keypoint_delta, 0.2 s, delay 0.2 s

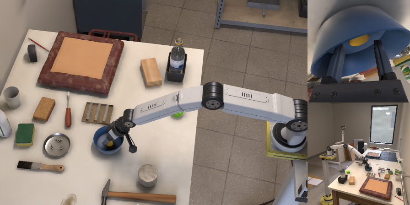R -143 1596 1009, -46 89 4, -59 -27 -76, 42. Camera 1626, 2 80 60, 100 -2 0

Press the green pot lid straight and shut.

R514466505505502494497498502
